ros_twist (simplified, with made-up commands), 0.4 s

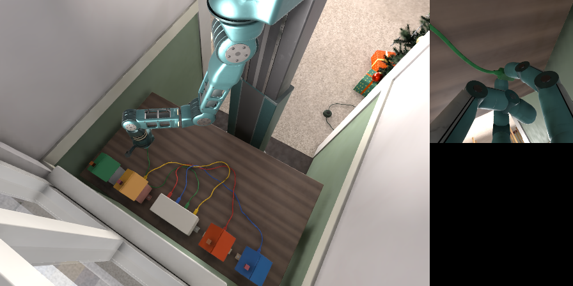R 341 -275 67, -18 -46 -87, -32 -81 49, 21, tips 0 29 106, 12 7 154, -12 7 154. Base. Camera 463 308 1083, -29 -29 -91, -70 72 -1

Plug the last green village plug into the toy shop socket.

twist: {linear: {x: 0.032, y: -0.006, z: 0.011}, angular: {x: -0.04, y: 0.01, z: 0.70}}
gripper: {position: 0.006}
thumb: {thumb_x: 0.000, thumb_y: 0.000, thumb_z: 0.000}
index: {index_x: 0.000, index_y: 0.000, index_z: 0.000}
middle: {middle_x: 0.000, middle_y: 0.000, middle_z: 0.000}
cmd_vel: {linear: {x: 0.000, y: 0.000}, angular: {z: 0.000}}
